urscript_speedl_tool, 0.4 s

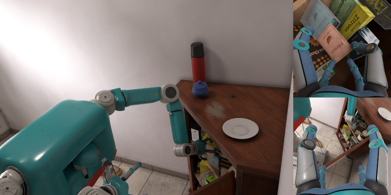R -168 649 593, 27 57 78, 75 38 -54, 126, tips 0 -73 123, 72 0 123, 0 72 123, -72 0 123. L 185 993 1100, 71 47 52, -59 0 81, 52, tips 0 34 124, 76 0 119, 0 -32 123, -25 0 122. Camera 1153, -8 50 86, 99 16 0

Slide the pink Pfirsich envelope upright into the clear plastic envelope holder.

speedl(in_tool([0.000, 0.000, 0.000, 0.00, 0.00, 0.00]), a=5) # right
rq_move(0) # right
set_thumb([0.000, 0.000, 0.000]) # right
set_index([0.000, 0.000, 0.000]) # right
set_middle([0.000, 0.000, 0.000]) # right
set_ring([0.000, 0.000, 0.000]) # right
speedl(in_tool([-0.007, -0.007, 0.021, -0.01, 0.00, 0.02]), a=5) # left
rq_move(179) # left
set_thumb([0.000, 0.000, 0.000]) # left
set_index([0.000, 0.000, 0.000]) # left
set_middle([0.000, 0.000, 0.000]) # left
set_ring([0.000, 0.000, 0.000]) # left
